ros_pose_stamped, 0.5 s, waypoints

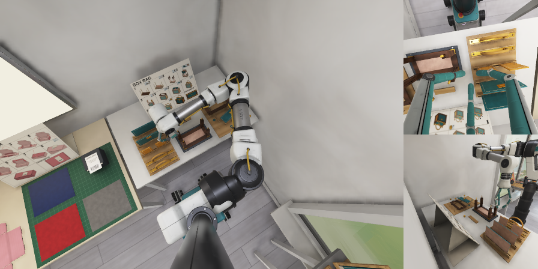R 446 -41 169, 2 4 -100, 63 78 4, 32, tips 0 -22 199, 19 11 199, -19 11 200. Base. Camera 27 -35 1154, 31 -18 -93, -50 -87 0
pose: {position: {x: 0.4464, y: -0.0412, z: 0.1687}, orientation: {x: 0.334, y: 0.942, z: 0.020, w: 0.001}}
gripper: {position: 0.0317}
thumb: {thumb_x: 0.0000, thumb_y: -0.0221, thumb_z: 0.1992}
index: {index_x: 0.0192, index_y: 0.0110, index_z: 0.1994}
middle: {middle_x: -0.0195, middle_y: 0.0113, middle_z: 0.1998}
base: {forward: 0.0000, left: 0.0000, turn_left: 0.000}

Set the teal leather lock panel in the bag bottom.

pose: {position: {x: 0.5178, y: 0.0383, z: 0.1543}, orientation: {x: 0.603, y: 0.798, z: 0.007, w: 0.000}}
gripper: {position: 0.0321}
thumb: {thumb_x: 0.0000, thumb_y: -0.0223, thumb_z: 0.1993}
index: {index_x: 0.0195, index_y: 0.0108, index_z: 0.1997}
middle: {middle_x: -0.0198, middle_y: 0.0116, middle_z: 0.1999}
base: {forward: -0.0001, left: 0.0001, turn_left: 0.000}
